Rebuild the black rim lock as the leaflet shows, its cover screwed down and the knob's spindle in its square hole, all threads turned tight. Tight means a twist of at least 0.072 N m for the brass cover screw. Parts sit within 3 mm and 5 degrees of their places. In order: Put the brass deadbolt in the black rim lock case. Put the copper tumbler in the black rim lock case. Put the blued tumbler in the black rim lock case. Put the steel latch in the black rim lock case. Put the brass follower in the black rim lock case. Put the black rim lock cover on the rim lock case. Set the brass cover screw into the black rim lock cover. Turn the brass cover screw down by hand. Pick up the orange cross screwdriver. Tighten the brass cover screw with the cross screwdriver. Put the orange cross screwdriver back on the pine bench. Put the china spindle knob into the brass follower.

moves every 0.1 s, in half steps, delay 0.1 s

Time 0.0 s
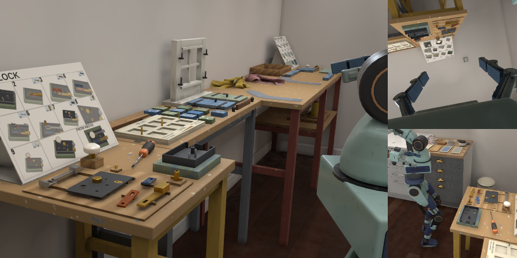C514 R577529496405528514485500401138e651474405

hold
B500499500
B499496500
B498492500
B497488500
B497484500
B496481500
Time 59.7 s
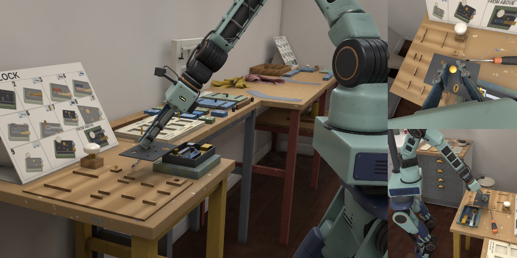C514 R474583542443582493488500599023e569458557

R577496570502502501500
R572496566502502501500
R567500558
R555504549
R542508538500502500500
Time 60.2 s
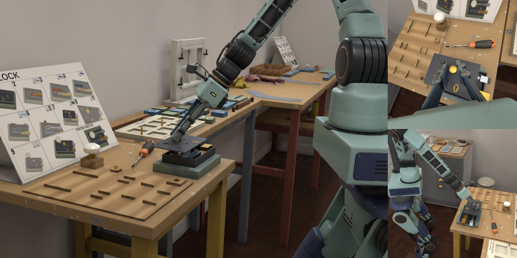C514 R495583562442581494490499599023e592458563

R524512523
R509516510
hold
R500502500501500498500
hold
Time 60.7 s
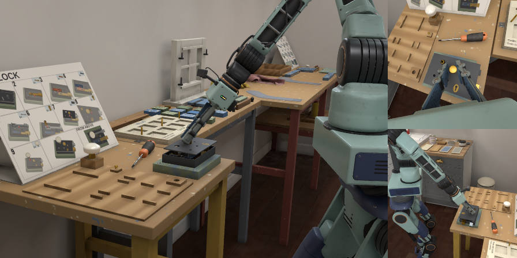C514 R499586566442581495490499600023e595461566

hold
hold
hold
hold
R499500497498500499500
R498502495496498501500
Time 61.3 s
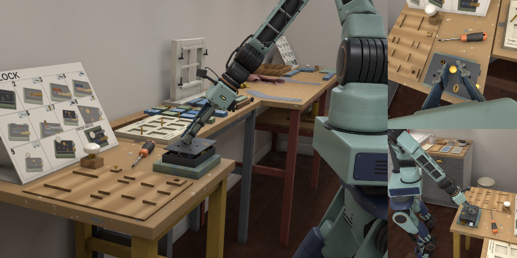C514 R499586566442581495490500600023e594460566

R495504496496496501500
R497506497
R499508497
R500508500
R502508501
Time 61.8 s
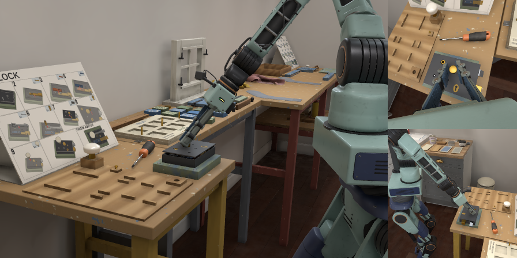C514 R498588565442581492488501599023e593462568

R503510499
R501508498
R500504500
R500498500
hold
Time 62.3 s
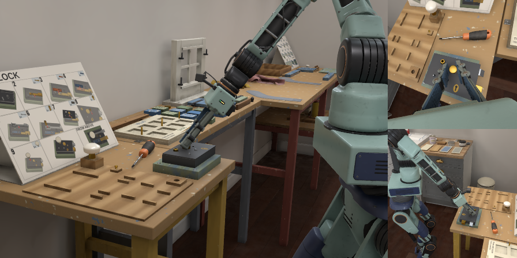C514 R498589565442581492488501599023e594464569

hold
hold
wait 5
R500500500500500500510
R500500500500500500507
hold
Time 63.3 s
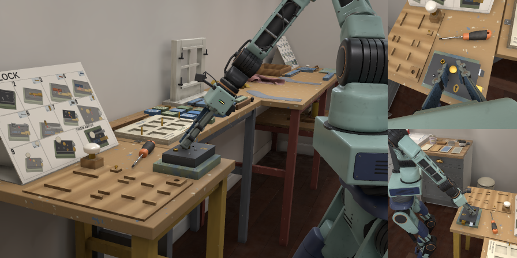C514 R498589565442581492488501599030e593463569

hold
R500498500
R500482500
R501462498
R501442498
R501430498
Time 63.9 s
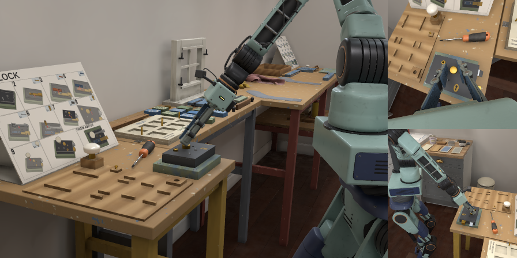C514 R498585565442581492489501599030e593460565

R501436498e494444432
R501452498e495462447
R498472499e497480471
Re501494492
hold
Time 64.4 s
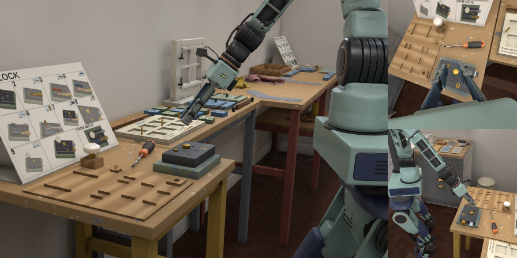C514 R499571565442581492489501599030e592447550

hold
hold
R499500502
R495500502499502502500
R489502502497506501500e489500500
R483502505497510501500e480500497
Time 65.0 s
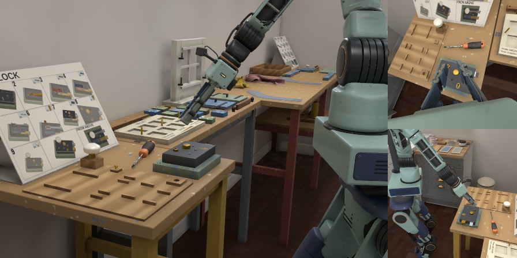C514 R498571565442581492489502599030e593448551

R476502507497512501500e477500498
R473502510496516501500e473502499
R468504512494520500500e467502497
R466506513494522500500e463502496
R464506513494524500500e462502495
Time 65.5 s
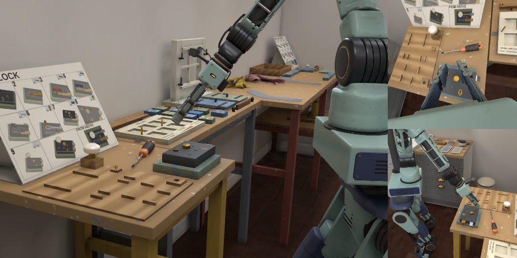C514 R490572568441581497505507600030e583448550

R463508514494526500500e458502492
R464510513494528500500e455502488
R464510513494530498500e452502485
R464508511494532498500e452502481
R464508511492534497500e449502476
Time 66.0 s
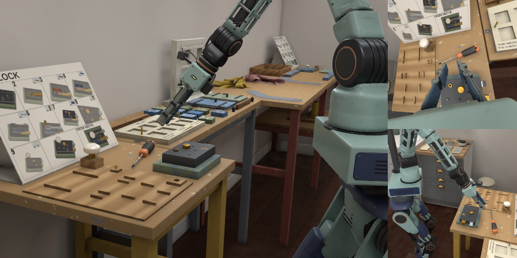C514 R480575571442581508530512595030e571449547

R468508506493534495500e449502471
R468506501493534495500e449500465
R470506494493532495500e450500461
R471504487492532497500e451500457
R471502481491532497500e455502454
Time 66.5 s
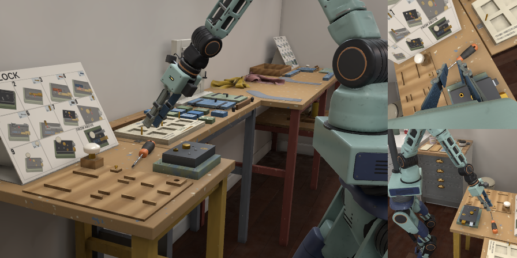C514 R472578572450584519558517580030e557450538

R471500475491530497500e458502451
R473498469490528499500e460500450
R474498465490526499500e466500452
R472496460489522500500e470502453
R473496456489520500500e476502455
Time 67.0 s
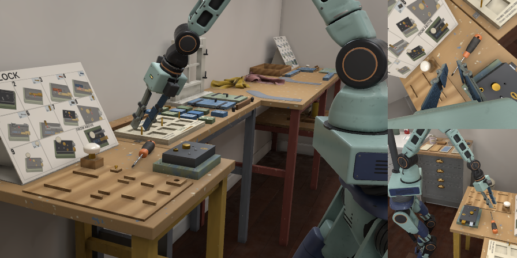C514 R465577565457587523576521562030e549450528

R473492456489518502500e479500457
R475492457489516502500e482500460
R476492460490514503500e487502466
R478494460491512501500e489502471
R482494466493508502500e492500476
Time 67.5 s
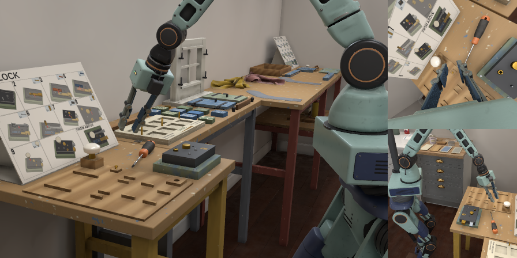C514 R457576553459589521585528545030e543451516

R486494474493506502500e494500481
R490496480495504502500
R494498487497504501500
hold
hold
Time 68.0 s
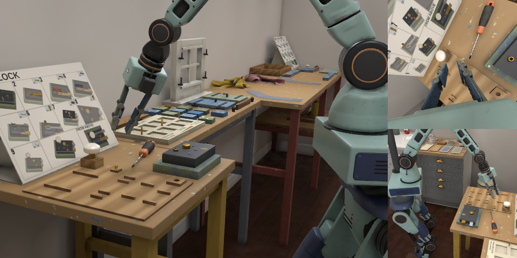C514 R455574547460589519587531539030e542451512

hold
hold
R496512499498498493490
R493524495495496485500
R491536495490494475500
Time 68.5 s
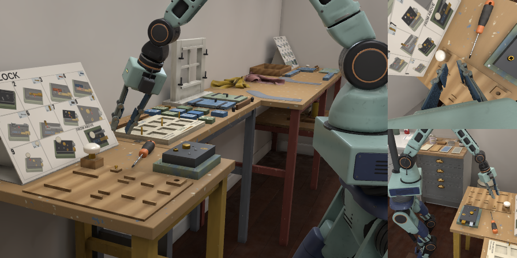C514 R454575547461590519587529539030e541452512

R491540495485492465500
R491542495484490462500
R492540493485490465500
R492538493487492470500
R491536495489494477500
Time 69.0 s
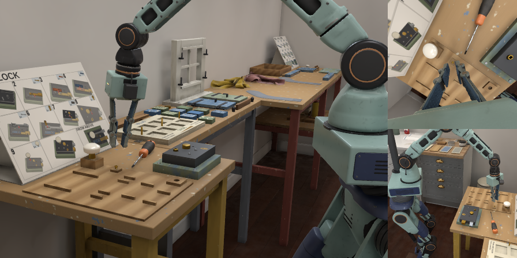C514 R452587545492600504589505545020e526470522

R493528495
R495520496499500497500
R496508499500500500500
hold
hold
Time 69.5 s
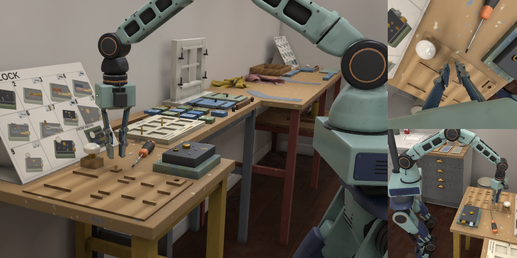C514 R450592545500600500589500546020e522476523

hold
hold
hold
R499508502
R499514504
R498518506
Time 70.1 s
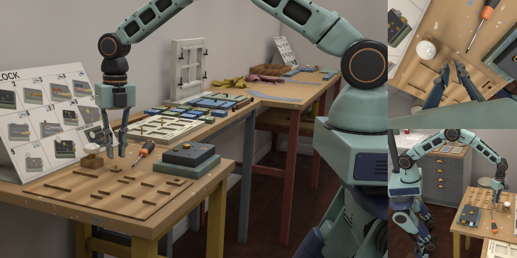C514 R450593545500600500589500546020e521477523

R497516508501498503500
R498516506
R499518504
R499518502
R499516502
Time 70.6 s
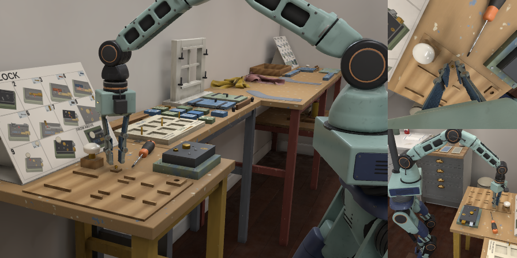C514 R450598546499600500588501547020e520479524

R499510502
hold
R500502500
R500500500500498500480
hold
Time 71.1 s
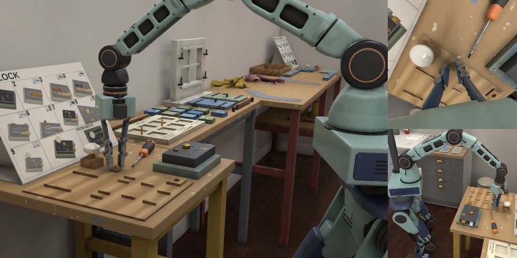C514 R450600546499600500588501547020e519480525

hold
hold
hold
hold
hold
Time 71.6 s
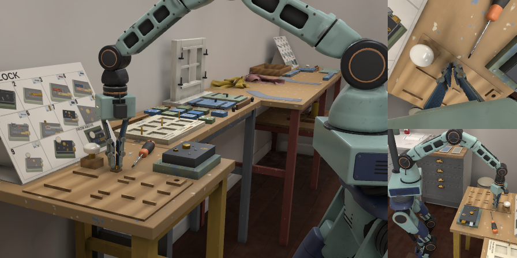C514 R450600546499600500588501548008e519480525

hold
R501488498
R501470498500502500500
R504446501500506500500
R513432507501508498500
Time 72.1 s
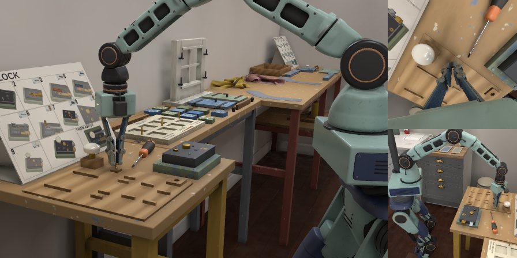C514 R450597546499600501588501547008e520478524

R538436518501512498500
R566450530498516499500
R585472541498518499500
R590490545498520499500
R592500545499520497500
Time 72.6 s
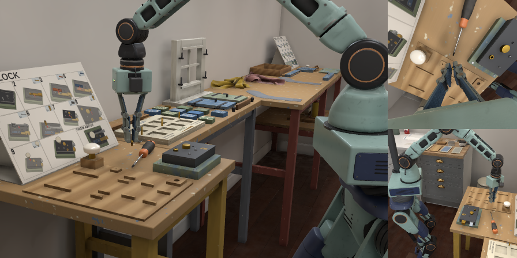C514 R465583554499600500594501534008e533462525

R591500543499520497500
R593500543501520498500
R592500545501518498500
R585502541501516498500
R574504537498514499500
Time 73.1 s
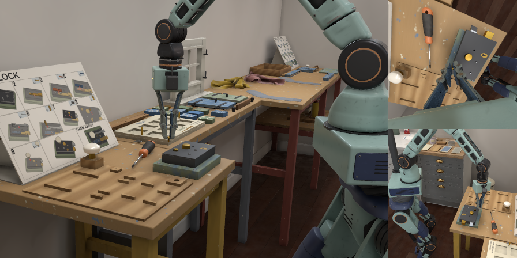C514 R490583566499600500599501517008e545454529

R562506528498510499500
R549510524501506498500
R527516514
R509518505
R502514501
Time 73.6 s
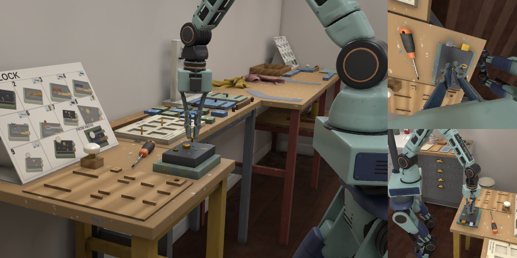C514 R502585572500600500600500510008e548452531

hold
R500500500
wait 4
R499500502
R500502506
R500504511498500499500
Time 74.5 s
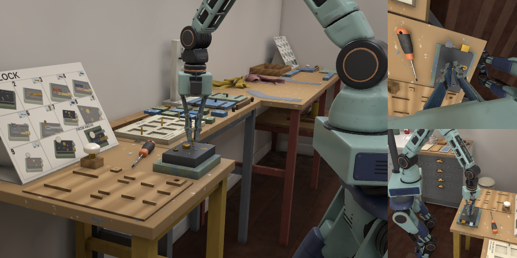C514 R502587572500600500599500510008e547453532

R500504511
R500506506
R500510500
R500512500
R500510500
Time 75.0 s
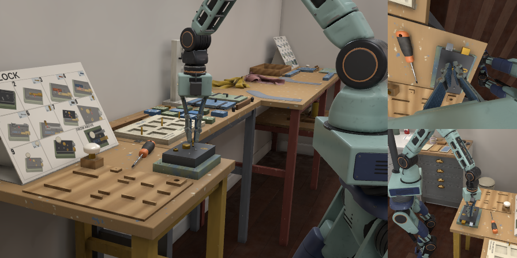C514 R502588574500600500599500510008e547455534

R500508500
R500510500
R500510500
R500508500
R500500500
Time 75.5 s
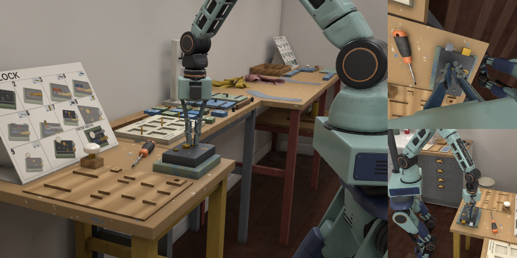C514 R502591574500600500599500510008e545456535

hold
hold
hold
hold
hold
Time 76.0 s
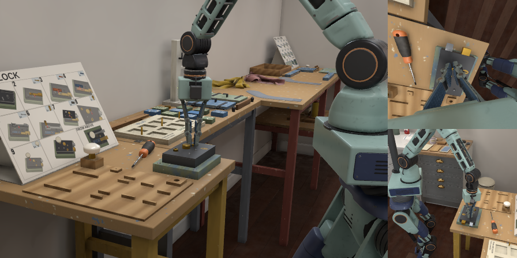C514 R502591574500600500599500510008e546456534

R502500501500540500507
R504502499502580501500
R505502498503596499500
R505502498503594499500
R504502495501596498500
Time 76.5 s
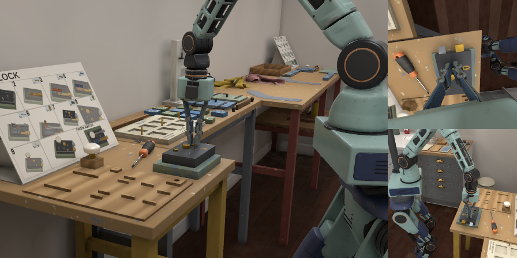C514 R503591574500600500593500464008e543456530

R502502494500594500500
R502502494500594500500
R500502494500596500500
R498502493501594498500
R498502493501580498510
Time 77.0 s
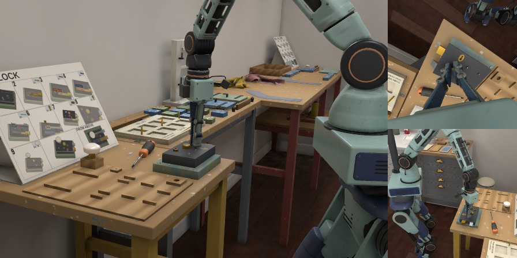C514 R505591573500600500521500402008e537457521

R496500499500506500505
R496498505500426500500
R499500510500386500500
R497498508500380500500
R495498507499380502500e530492540
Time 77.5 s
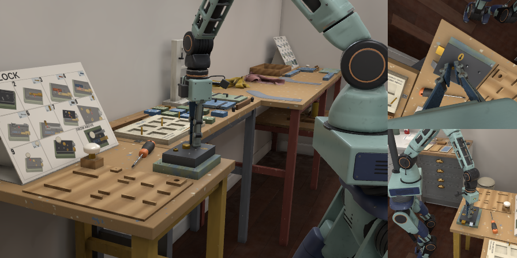C514 R504591573501600500554500416013e540456525

R494500506500382500500e528494542
R494502504500380500500e525496538
R493500502498396499494
R499500502498472499500
R504500499500552500500
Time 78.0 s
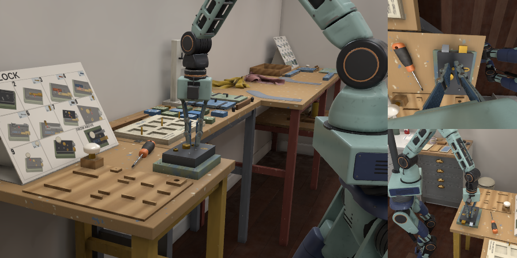C514 R503590574500600500600500497011e545455533

R505500498502588501500
R505500498500596500500
R504500495500596500500
R502500494500594500500
R500500494500594500500
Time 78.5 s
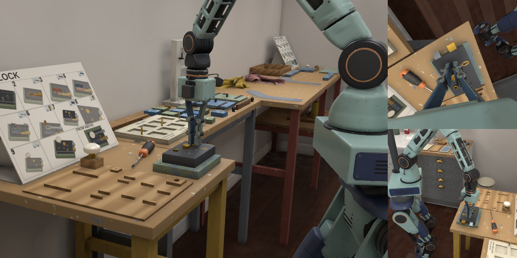C514 R504590574500600500568500427008e540456526

R500500494501596498500
R498500493501596498500
R496500492500582500505
R496500499502506501500
R496500505500426500500
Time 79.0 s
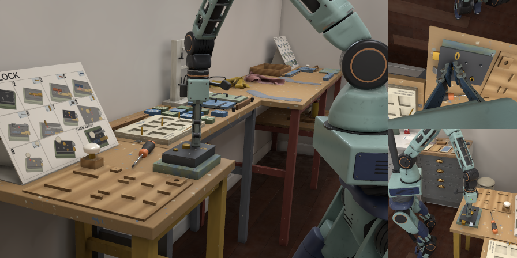C514 R505590572500600500498500400008e536458520

R499500510500386500500
R499498510500380500500
R496498505500380500500
R494500504500380500500
R494502504498382499500e526498539
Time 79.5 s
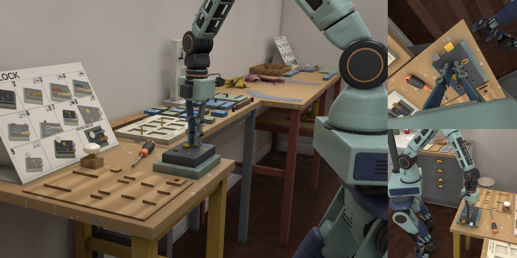C514 R504590574500600501579500439013e541456527

R493502502498396499495
R497500501499472502500
R503500499499552502500
R505500498500588500500
R503500497500596500500
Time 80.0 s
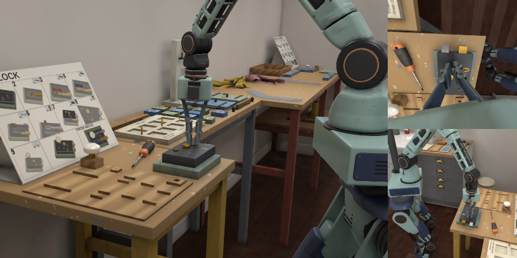C514 R503591574500600500598500481009e544456532

R504500495500596500497
R502500494500596500500
R500500494501596498500
R498500493501596498500
R496500492500596500500
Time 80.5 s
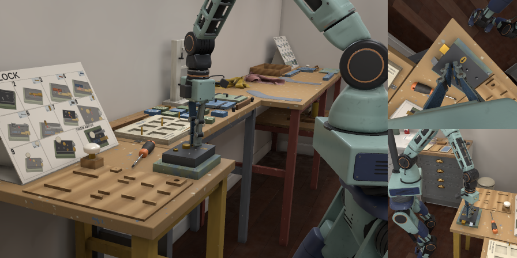C514 R505591573500600500547500412008e539457524

R496500494500580500505
R496498499500508500500
R498500506500428500500
R499498510500388500500
R497500508500382500500e528490540
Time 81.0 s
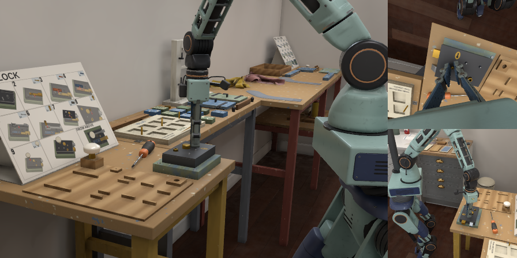C514 R504590573500600500524500403013e537457522

R496500505500380500500
R495500507499380502500
R494500504499380502500
R493500502500394500495
R497500501500470500500
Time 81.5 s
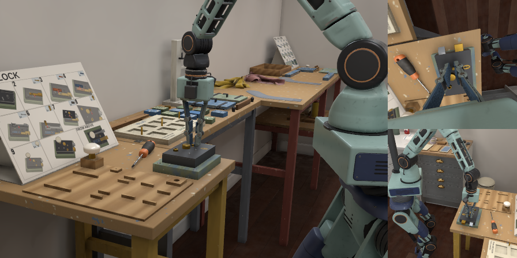C514 R503591574500600500598500479013e544455531

R503500499500550500500
R505500498500590500500
R503500497500596500500
R504500495500596500497
R502500494500596500500
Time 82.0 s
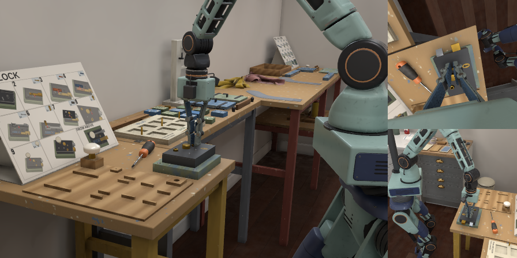C514 R504591574500600500581500441008e541456527

R500500494500598500500
R498500493500598500500
R496500492500596500500
R496500494500588500505
R495500496500556500500
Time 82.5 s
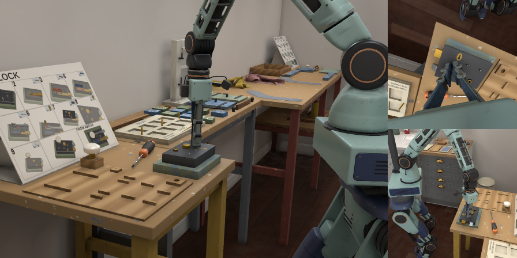C514 R505591572500600500504500400008e536458519

R499500497501520498500
hold
R500498500500500500500
R500500500
hold
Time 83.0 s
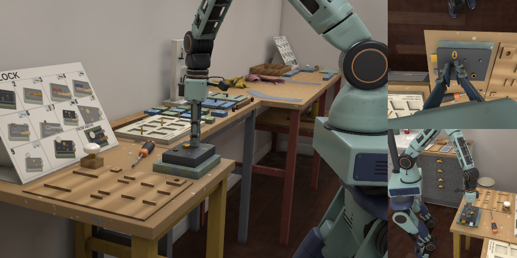C514 R504590572500600500488500401013e535458518

hold
R503502503500450500500
R504502508500400500500
R502502511500382500500e530488542
R497500508500382500500
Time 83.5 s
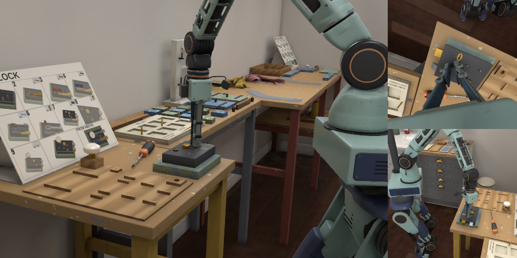C514 R505591573501600500544500410013e539457524

R495498507500380500500
R494500506500382500500
R494502504498382499500
R495502502498396499495
R498500499499470502500
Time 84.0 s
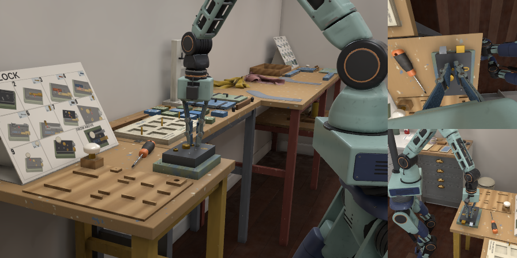C514 R503591574501600500600499497013e544456533

R503500499499552502500
R508500496500590500500
R508500494501596498500
R506500494501596498497
R505500493500596500500
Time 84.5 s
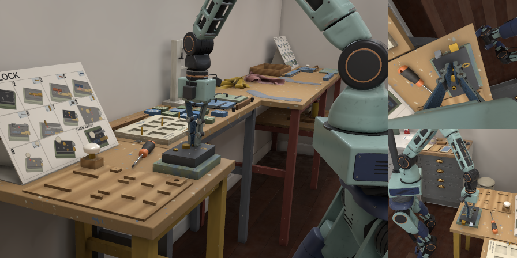C514 R504591574500600501575500433008e541456527

R503500492500596500500
R501500492500594500500
R500500494500594500500e483506477
R498500493498580499505
R498498499498506499500
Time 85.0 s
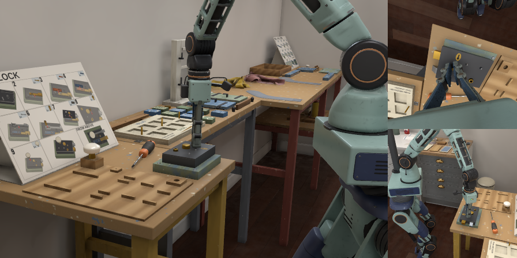C514 R505591572500600500499500400010e536457520

R498498506500426500500
R500500511500386500500
R499500510500380500500
R494498506500380500500
R494498506500382500500
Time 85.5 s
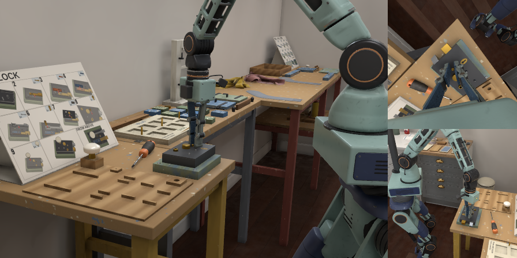C514 R504591574500600500572500430013e540456526

R494500504500382500500
R495502502499396502495
R497502501499470502500
R503500499500552500500
R507500498501588498497
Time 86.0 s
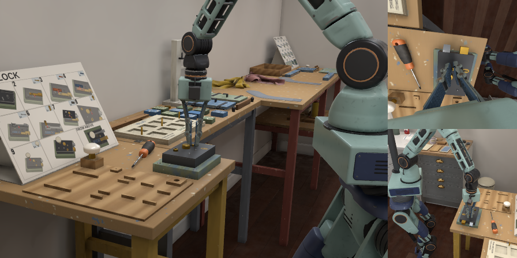C514 R503591574500600500598500482009e544456531

R508500496500596500500e486502478
R506500496500598500500
R506500496500596500500
R505500493501596498500
R502500494499596497500
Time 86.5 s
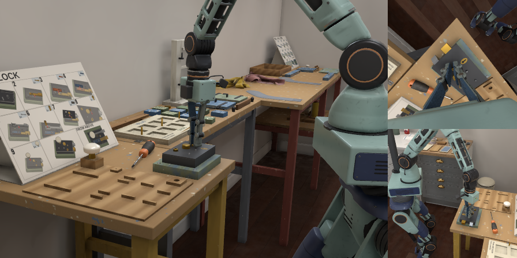C514 R505591573500600500554501416008e540456526

R500500494500596500500
R500500494500580500505
R498498499500504500500
R498498506501426498500
R499500510500386500500
